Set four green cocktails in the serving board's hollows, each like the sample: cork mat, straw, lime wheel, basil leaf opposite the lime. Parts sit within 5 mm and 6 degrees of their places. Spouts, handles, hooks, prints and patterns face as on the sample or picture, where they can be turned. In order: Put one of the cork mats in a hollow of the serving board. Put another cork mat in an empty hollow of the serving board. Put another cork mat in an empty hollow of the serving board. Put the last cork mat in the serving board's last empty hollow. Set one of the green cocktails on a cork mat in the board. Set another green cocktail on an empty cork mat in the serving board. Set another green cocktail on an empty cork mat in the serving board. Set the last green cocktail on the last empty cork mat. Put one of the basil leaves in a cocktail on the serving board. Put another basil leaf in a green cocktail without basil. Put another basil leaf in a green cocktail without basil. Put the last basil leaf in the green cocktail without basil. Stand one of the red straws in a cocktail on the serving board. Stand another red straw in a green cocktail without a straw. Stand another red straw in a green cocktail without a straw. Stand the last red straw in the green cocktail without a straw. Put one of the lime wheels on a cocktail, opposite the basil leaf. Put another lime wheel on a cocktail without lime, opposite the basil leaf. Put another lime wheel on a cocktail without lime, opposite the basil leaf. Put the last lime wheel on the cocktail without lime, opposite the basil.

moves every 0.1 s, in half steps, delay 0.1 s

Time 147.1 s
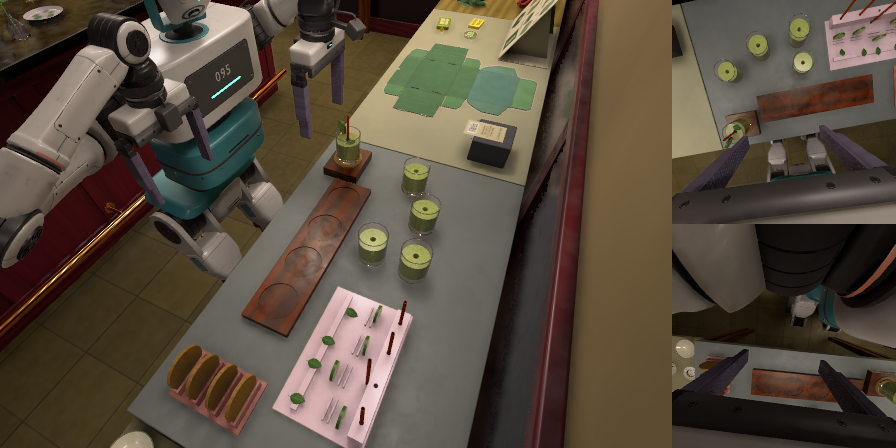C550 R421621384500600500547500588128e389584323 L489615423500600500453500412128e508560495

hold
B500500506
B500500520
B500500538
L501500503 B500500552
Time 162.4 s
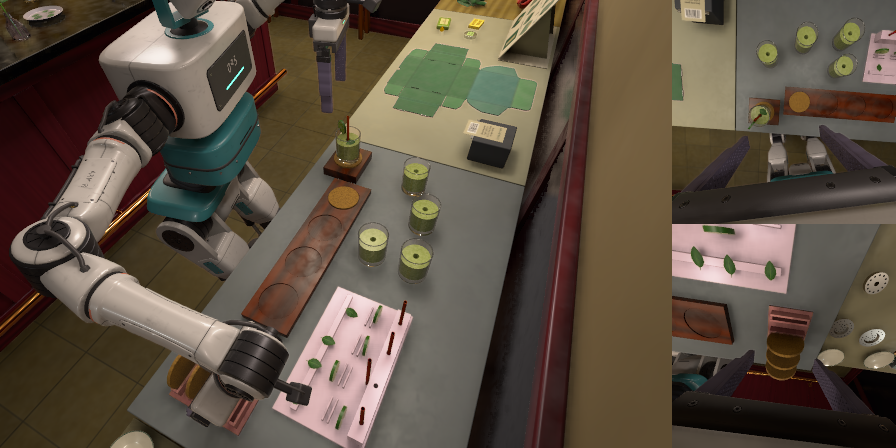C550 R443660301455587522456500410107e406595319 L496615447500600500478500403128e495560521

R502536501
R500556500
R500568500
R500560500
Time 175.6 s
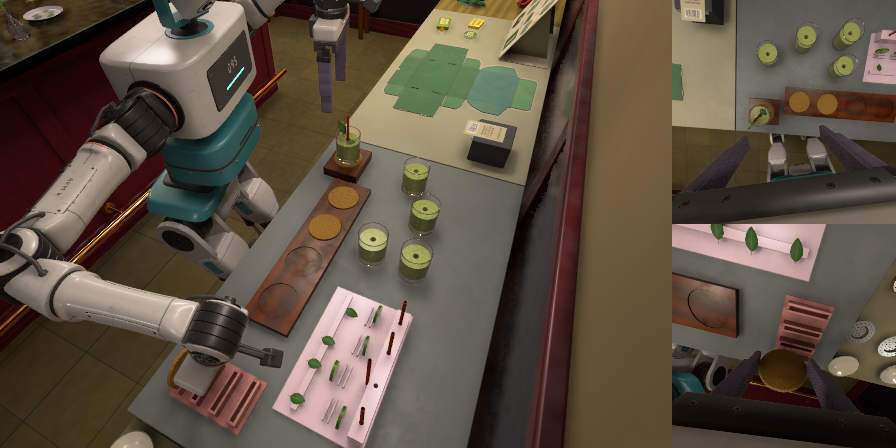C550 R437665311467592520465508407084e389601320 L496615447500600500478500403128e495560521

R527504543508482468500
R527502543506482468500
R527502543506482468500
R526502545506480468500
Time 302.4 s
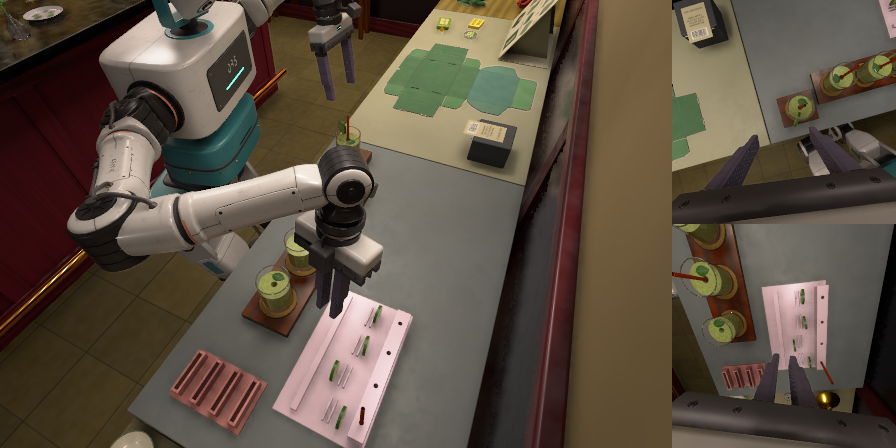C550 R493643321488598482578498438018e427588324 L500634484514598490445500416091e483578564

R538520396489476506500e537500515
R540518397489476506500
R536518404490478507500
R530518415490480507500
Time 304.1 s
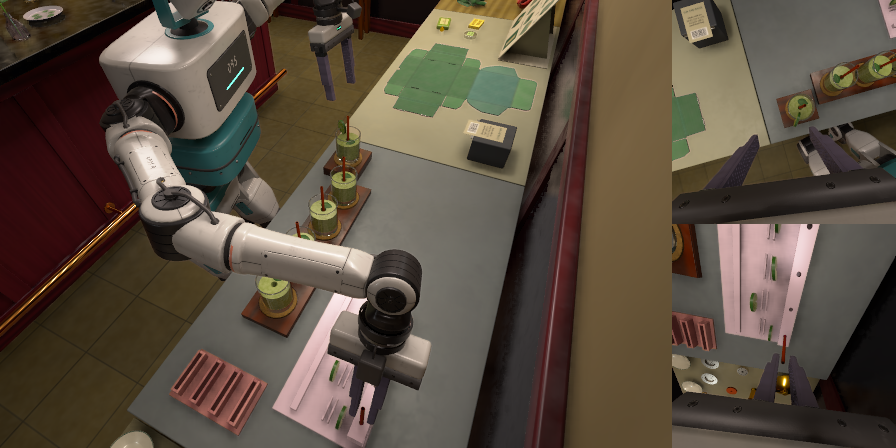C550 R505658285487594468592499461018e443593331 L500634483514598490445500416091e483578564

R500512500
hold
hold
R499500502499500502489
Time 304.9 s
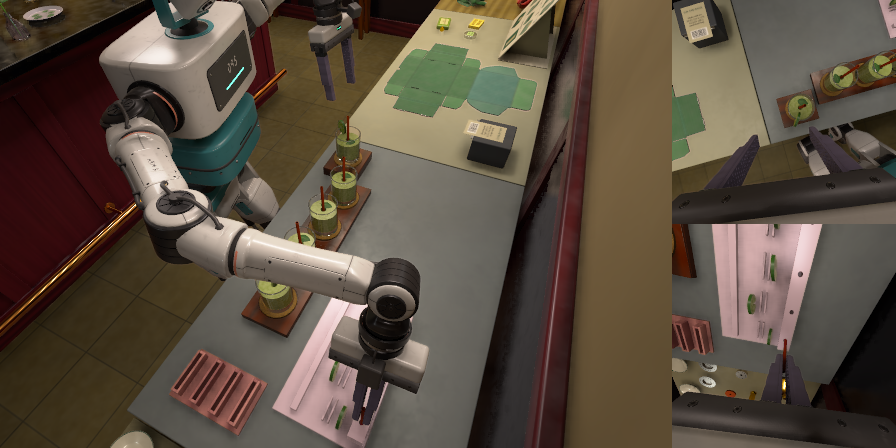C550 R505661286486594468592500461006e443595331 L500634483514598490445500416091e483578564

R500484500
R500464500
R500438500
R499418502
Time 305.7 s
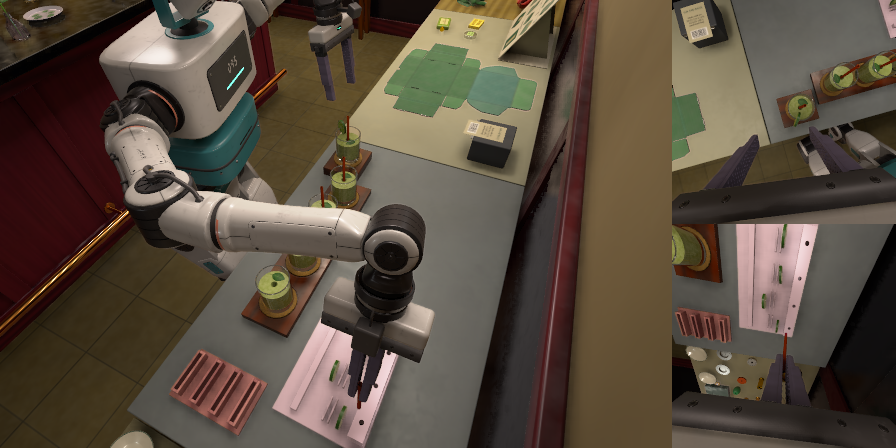C550 R503638290486594468591499458006e442586332 L500634484514598490445500416091e484578564

R447466579502520501500
R444470586500522500500e450474484
R443474588502522501500e453460492
R440478589502522501500e460460497
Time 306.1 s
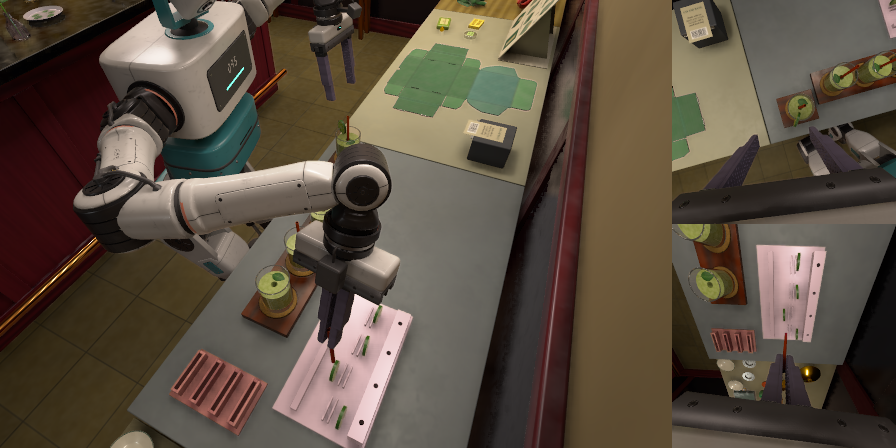C550 R491630307482594470584498445006e431582327 L500634483514599490445500416091e484578564

R441486592501522503500e465466500
R440492594503522503500e470474499
R440496594504522502500e471476500
R439498591504522502500e476484500
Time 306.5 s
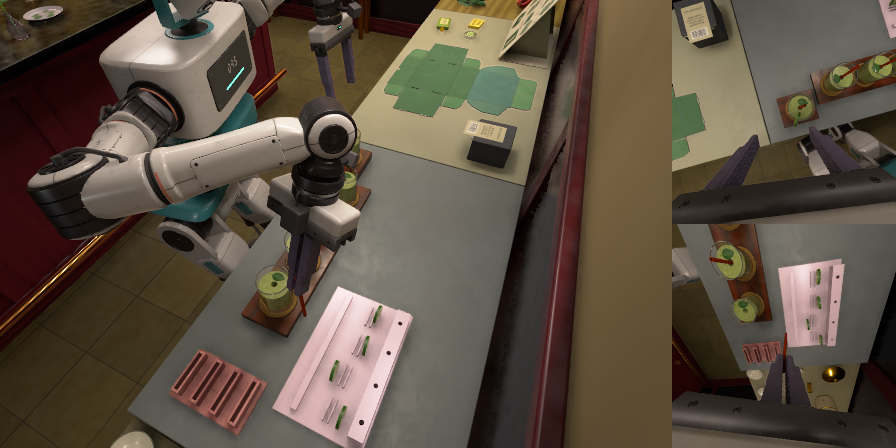C550 R479627327478594473574499433006e422574327 L500634483514598490445500416091e483578564

R442500590504522502500e483492499
R446502585502520501500e487494499
R454506567502516501500
R464510545504512502500
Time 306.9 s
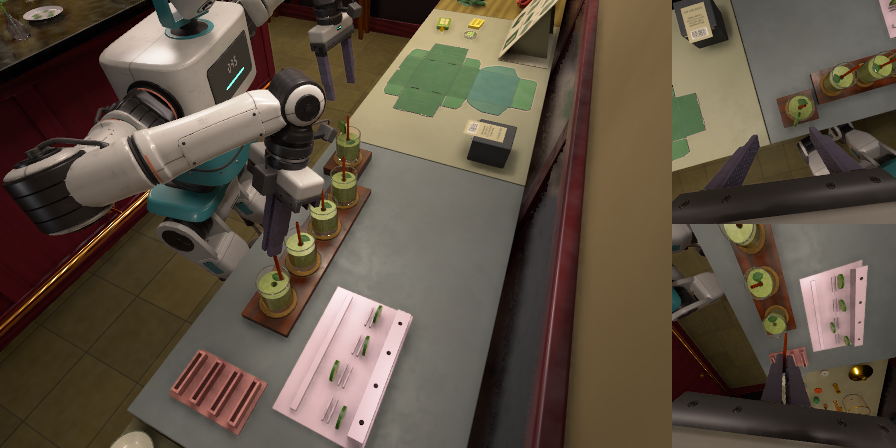C550 R466627345475594477564498423006e418572326 L500634483514598490445500416091e483578564

R477512522504508502500
R487514505
R492512499
R496508498
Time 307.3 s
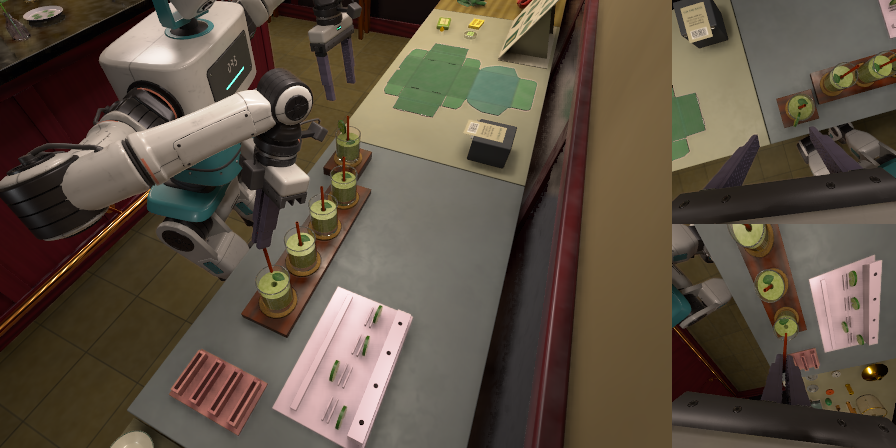C550 R462630349473594479560500420006e416573325 L500634483514598490445500416091e484578564

R499504497
hold
hold
hold
R499514502
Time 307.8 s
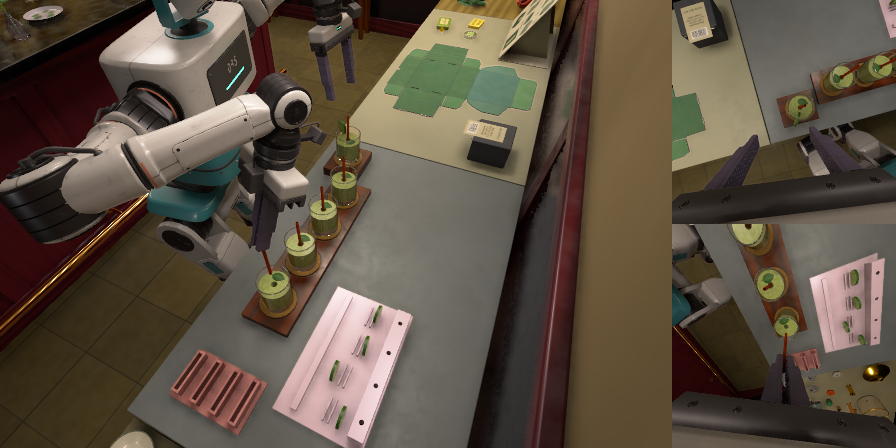C550 R461630349473594480560500420006e415574325 L500634483514598490445500416091e483578564

R499528502
R500538500
R501542498
R500534500
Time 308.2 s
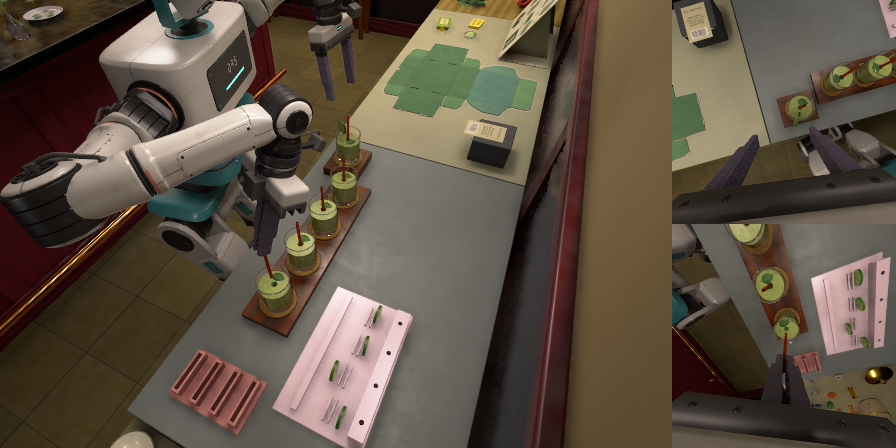C550 R461636349473594480560500420006e415575324 L500634483514598490445500416091e483578564

R500524500
R500520500
R500522500
R500524500e502500501
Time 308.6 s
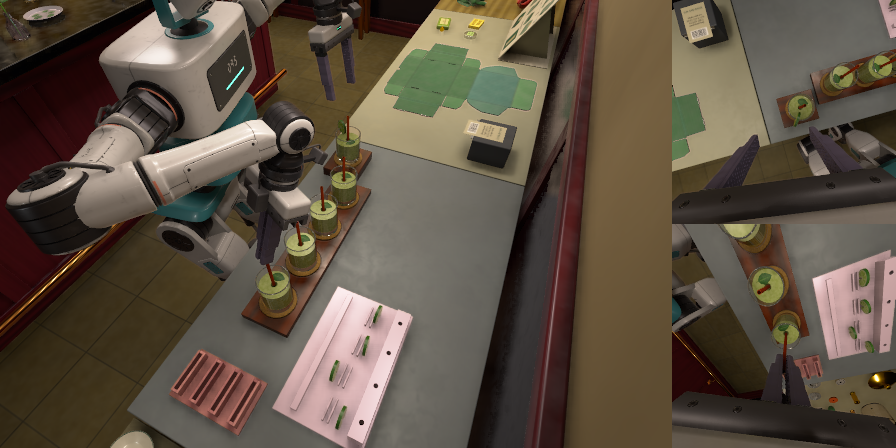C550 R461642349473594480560500420006e416578324 L500634484514598490445500416091e483578564

R500526500
R500518500
hold
hold
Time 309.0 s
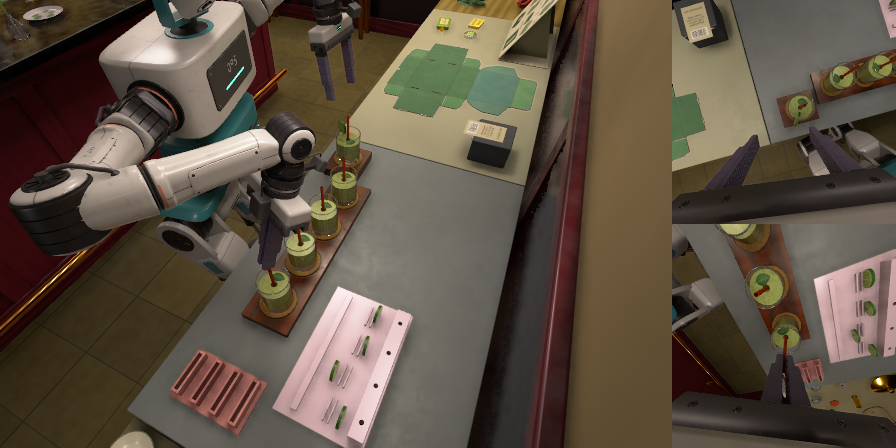C550 R461646349473594479560500420006e416578324 L500634484514598490445500416091e483578564

hold
R500518500
R500532500
R501536498
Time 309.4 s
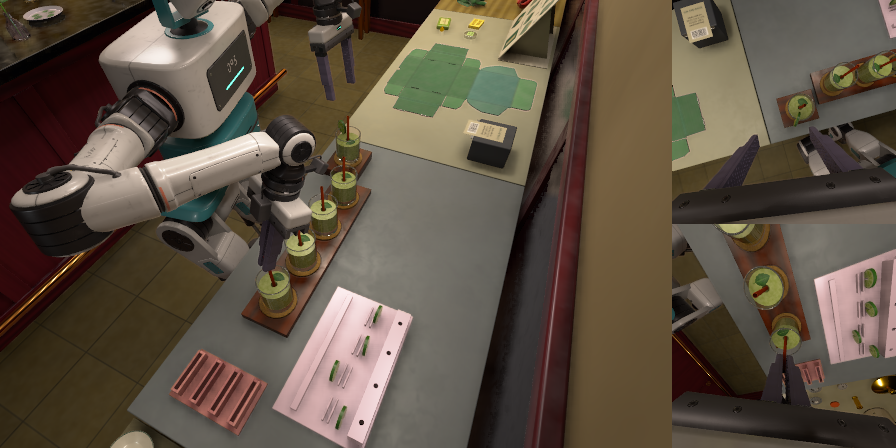C550 R461648349473594479560500420006e416579324 L500634484514598490445500416091e484578564

R501530498500500500512
R500518500
hold
hold
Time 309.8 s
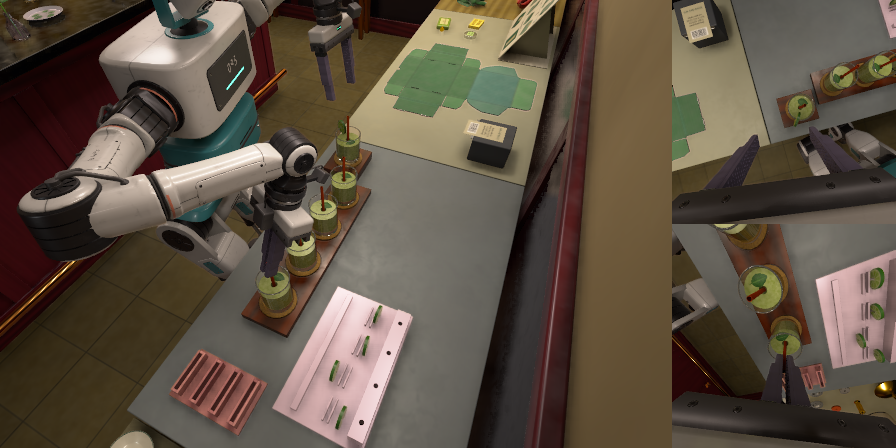C550 R462653349473594479560500420006e417580323 L500634484514598490445500416091e483578564

hold
hold
R500496500501500498500
R500476500506500492500
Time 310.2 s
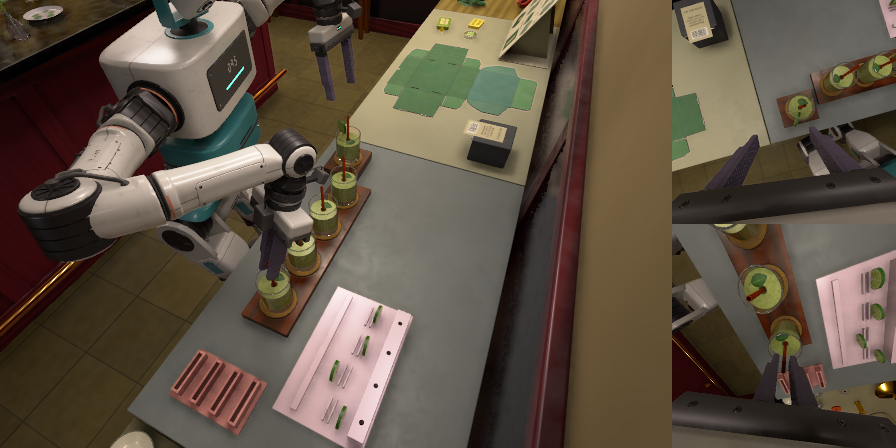C550 R461653349473594479560500420018e417580323 L500634483514598490445500416091e483578564

R502454501511500485500
R502444501514500482500
R502448501512500483500
R502468501507500490500
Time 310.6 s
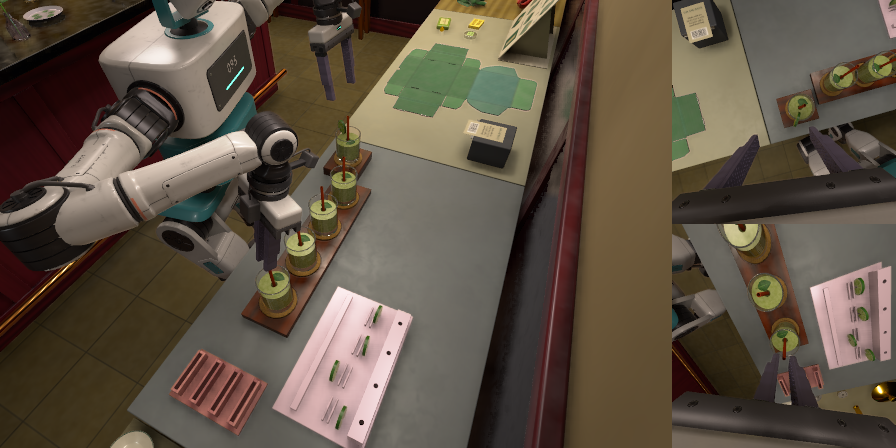C550 R462643349484598487560500420018e409582321 L500634483514598490445500416091e483578564

hold
R500500500
R500500500500500500482
hold
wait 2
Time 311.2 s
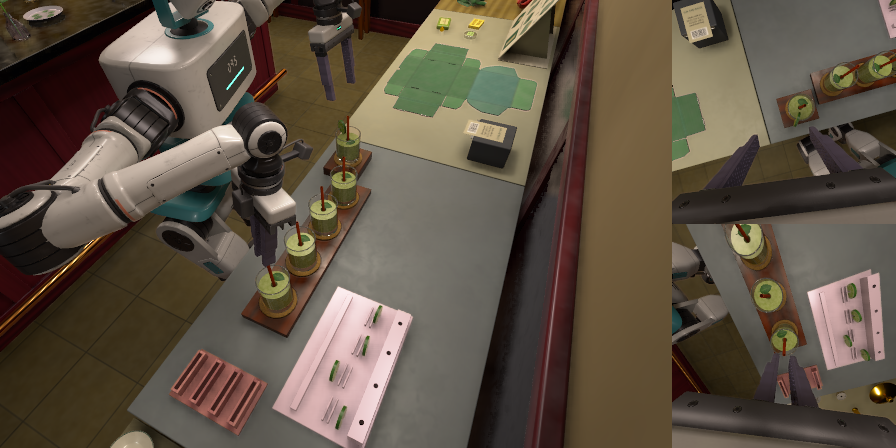C550 R462641349487599489560499420018e405584321 L500634483514598490445500416091e483578564

hold
hold
R500502500
R500516500
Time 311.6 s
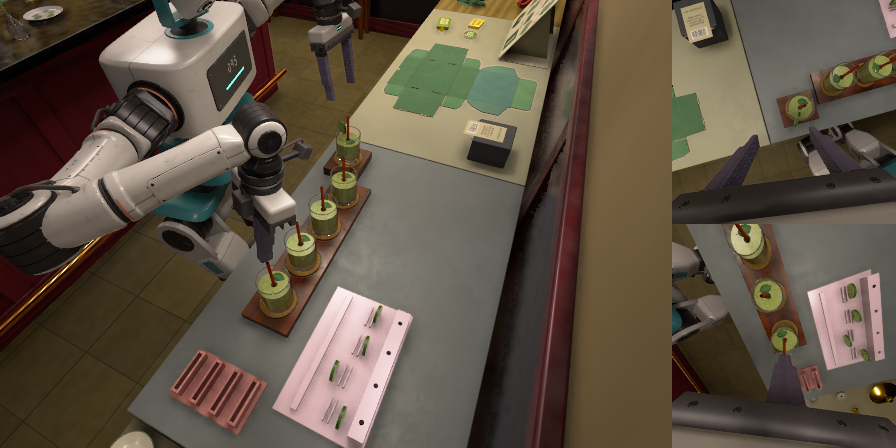C550 R462641349487599489560499420000e405584321 L500634483514598490445500416091e483578564

R500528500
R500528500
R500522500
R500514500
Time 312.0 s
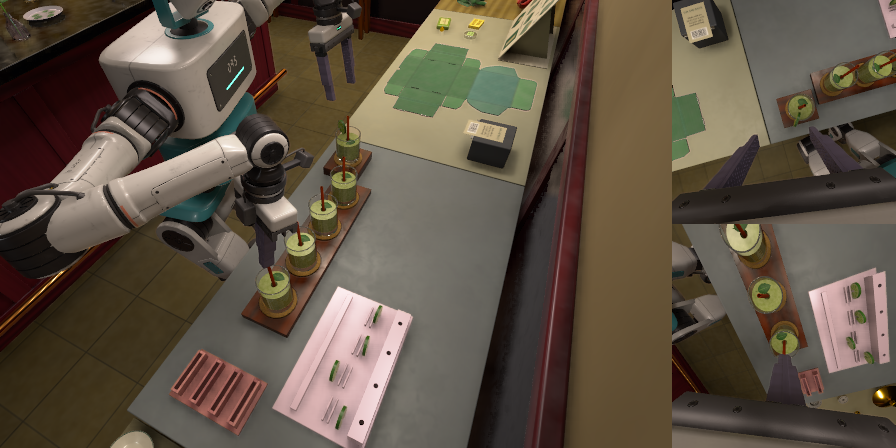C550 R462645349487599489560499420000e405585321 L500634483514598490445500416091e483578564

R500508500
R507496499502498501500
R517488497502496501500e511482505
R545492492503492497500
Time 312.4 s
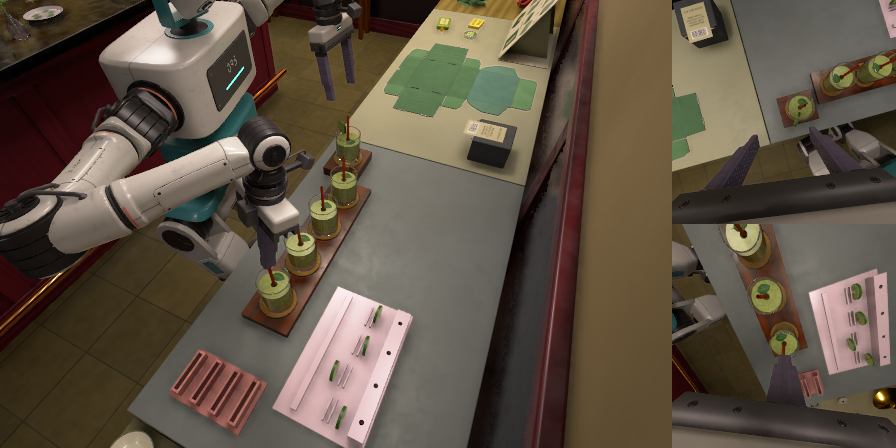C550 R463646349487599490561500421000e406585321 L500634483514598490445500416091e484578564

R572504486504486495500
R591522484504482495500
R601532484505480494518
R602540482508478493500e564490518
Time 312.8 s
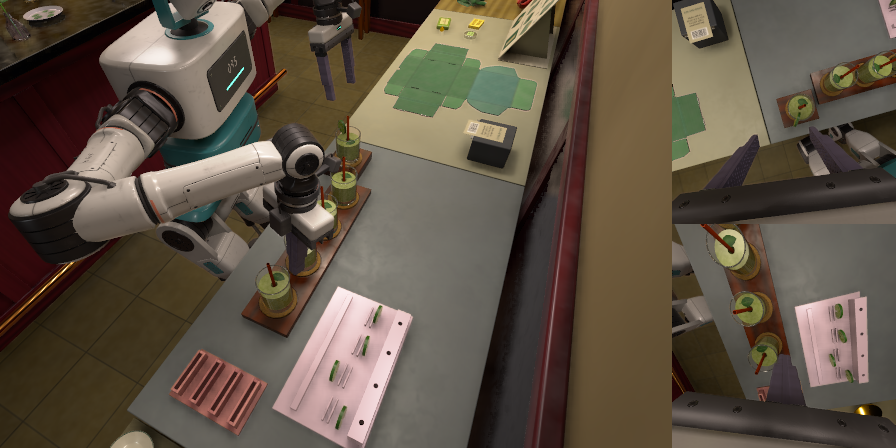C550 R479648346490599492569501428000e415581323 L500634483514598490445500416091e483578564

R600548483508478493500
R597554484506478492500
R594558485506478492500
R591558484506480492500
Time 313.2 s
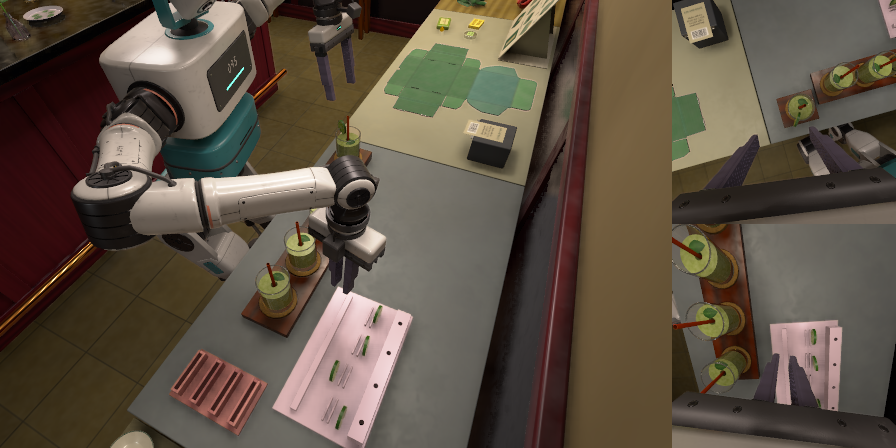C550 R501659343495600496580502440018e430581327 L500634483515598490445500416091e483578564

R582556484506480492500
R560548488503486493500
R537536490502492495500
R516522494
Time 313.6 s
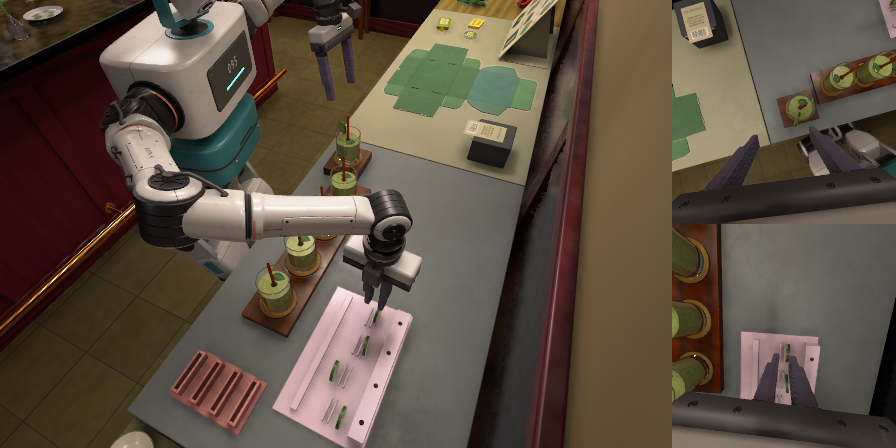C550 R516670340499600500587501450018e443587332 L500634483514598490445500416091e483578564

R503512497
hold
hold
hold
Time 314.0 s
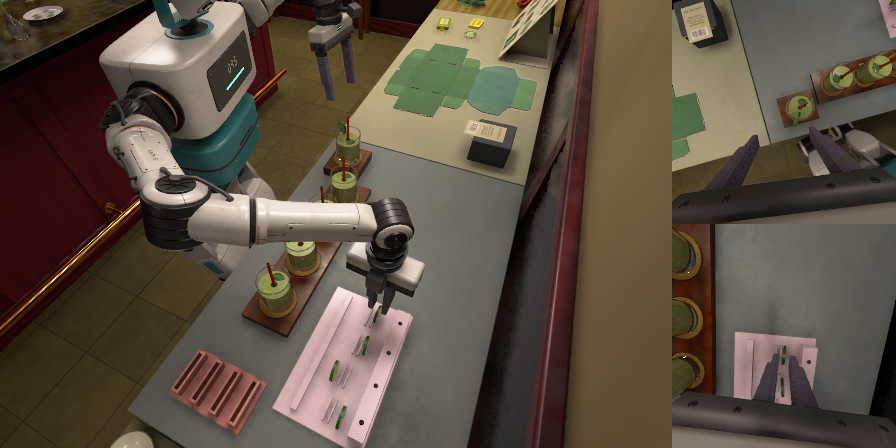C550 R517672339500600500587500451018e444589333 L500634483514598490445500416091e483578564

R500516500500498500500
R500530500
R500532500
R500522500
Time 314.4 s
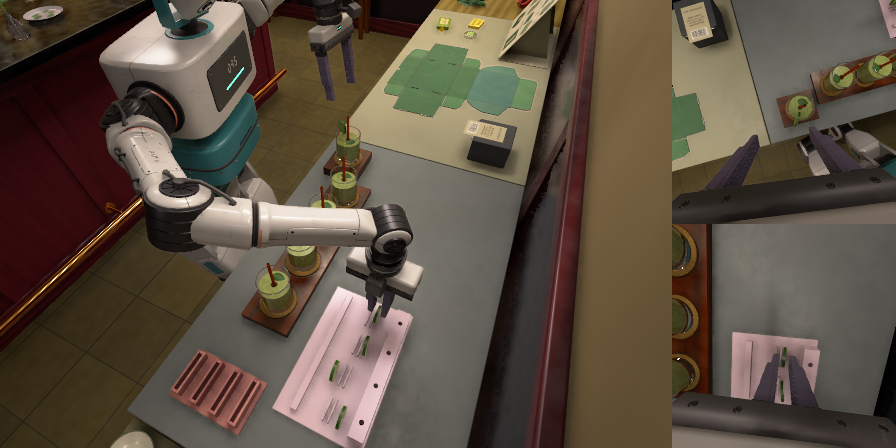C550 R517676339500600500588500452018e444590333 L500634483514598490445500416091e483578564

R500512500
hold
hold
R500500500500500500489
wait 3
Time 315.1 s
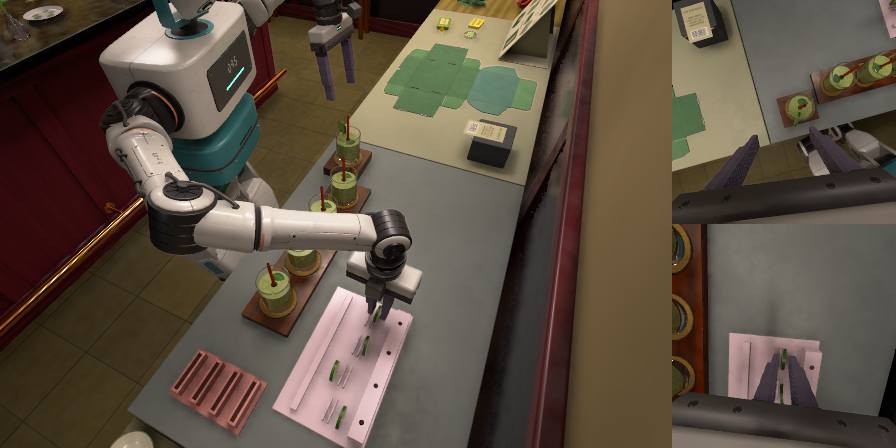C550 R517679339500600500588500452018e445591333 L500634483514598490445500416091e483578564

hold
hold
R500498500
R499484502
R498468505
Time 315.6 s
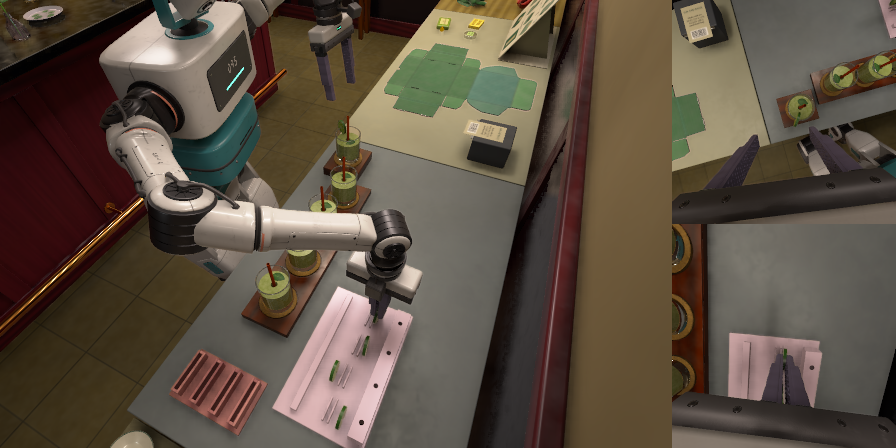C550 R517679339500600500588500452005e445591333 L500634483514598490445500416091e483578564

R495454522e493470501
R490448542500498500500
R486448566
R480454583500498500500
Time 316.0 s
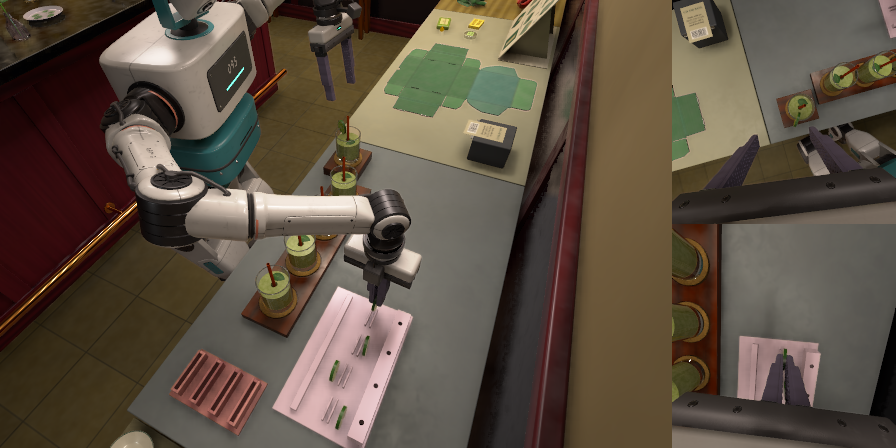C550 R516670344500600500588500453005e443586333 L500634483514598490445500416091e483578564

R476460592
R476462597499498502500
R476464597
R476464597502496501500
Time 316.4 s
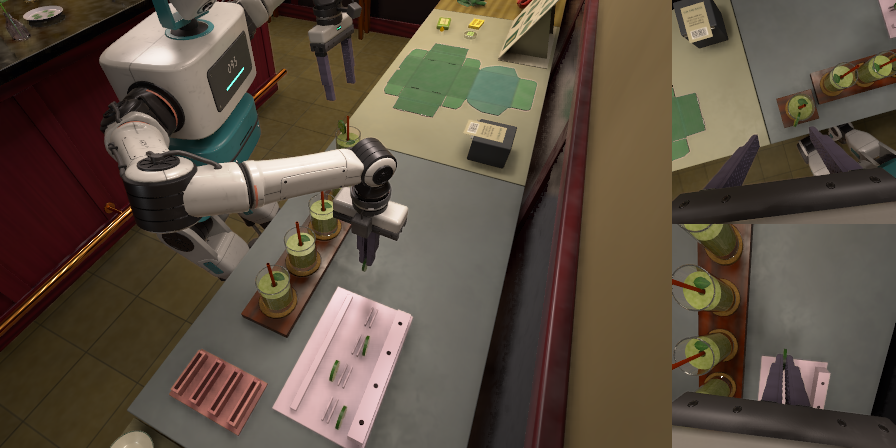C550 R512661361501600499589499453005e443580334 L500634483514598490445500416091e483578564

R475470599e519468526
R477474599502498501500
R476480601
R476482601502498501500
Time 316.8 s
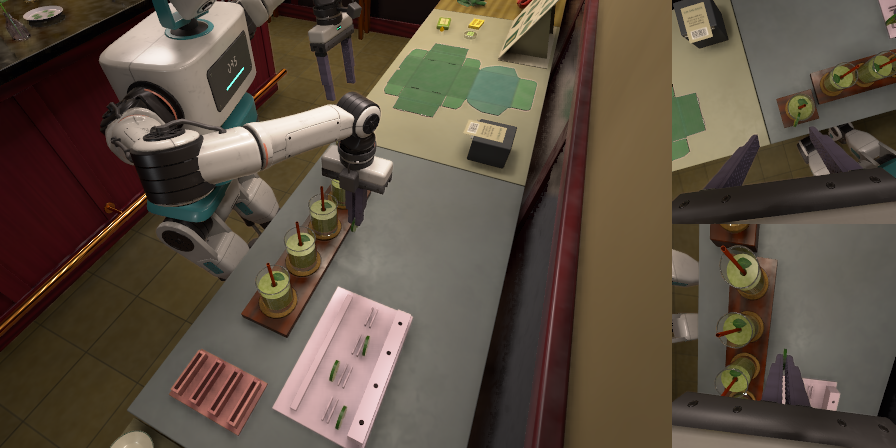C550 R506653385500600499590499455005e447574340 L500634483514598490445500416091e484578564

R476484603502496501500
R475486600
R476488592500498500500e532476552
R479492581e527480547
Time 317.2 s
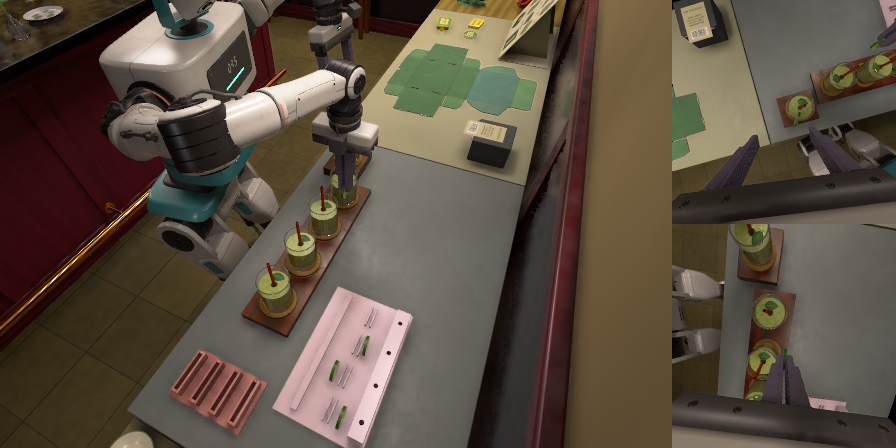C550 R500650407500600500590500457005e455569349 L500634483514598490445500416091e484578564

R486500555502498501500e518490532
R491506531
R498508510
R499506502
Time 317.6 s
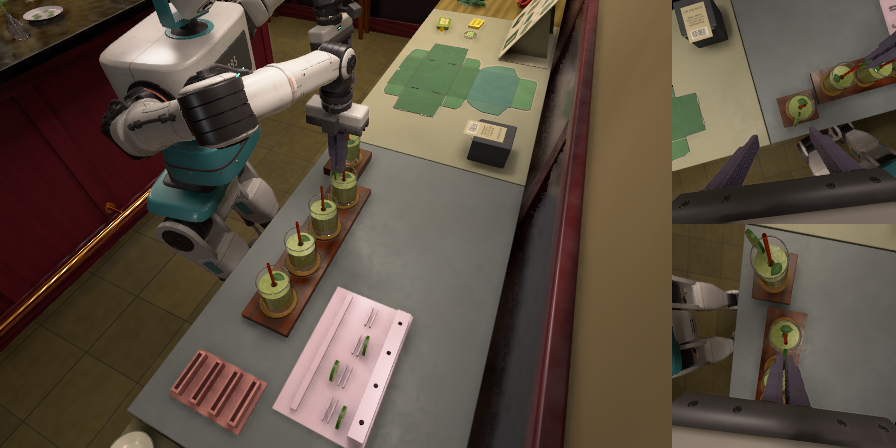C550 R497649420500600500591500458005e459566357 L500634484514599490445500416091e484578564

R501504498
hold
hold
hold
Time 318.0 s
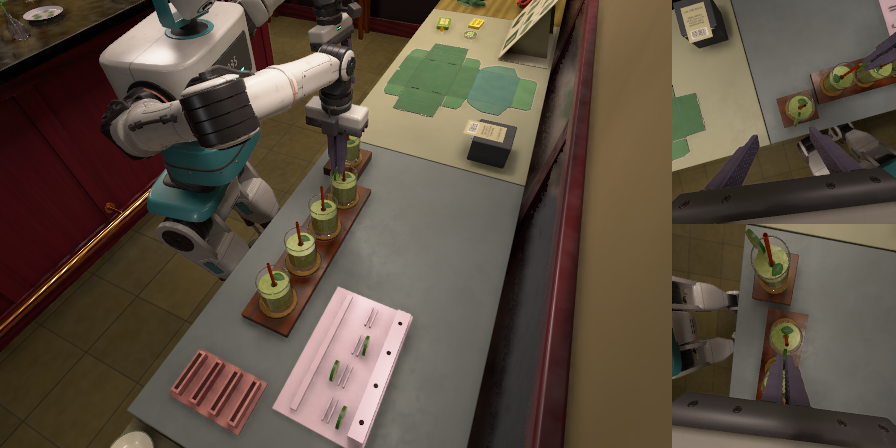C550 R497650420500600500591500458005e459567357 L500634483514598490445500416091e483578564

R498510499
R498520499
R500524500
R500526500
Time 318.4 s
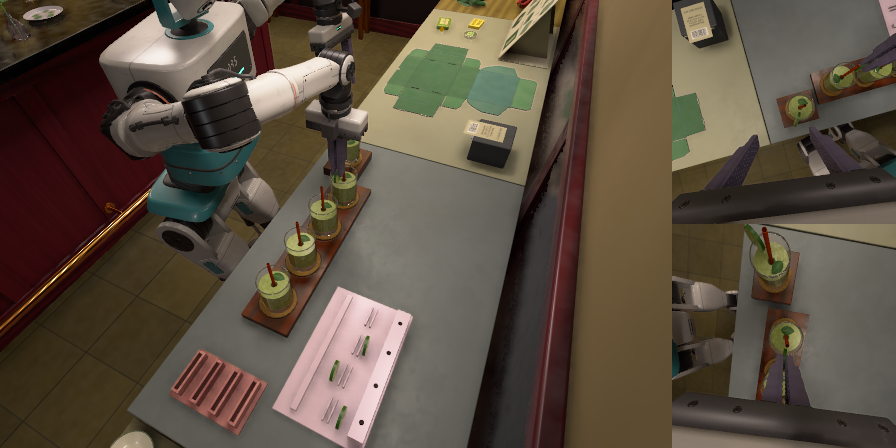C550 R497653420500600500591500458005e460568357 L500634483514598490445500416091e483578564

R500526500
R499522502500500500513
hold
R500506500
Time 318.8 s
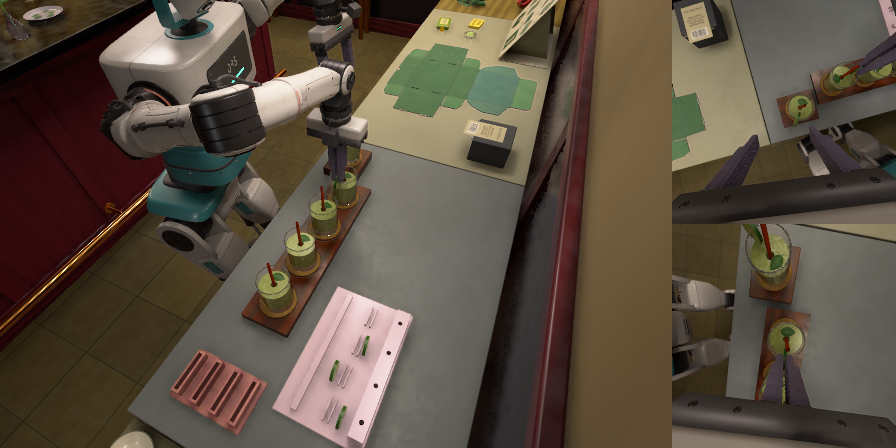C550 R497658420500600500591500458005e461570357 L500634483514598490445500416091e483578564

hold
hold
hold
R500492500
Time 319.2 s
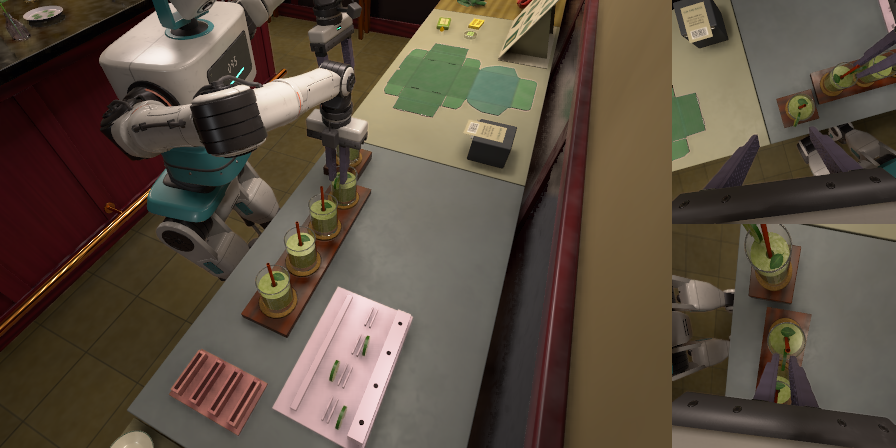C550 R497658420500600500591500458018e461570357 L500634483514598490445500416091e483578564

R500462500
R500436500
R500452500
hold
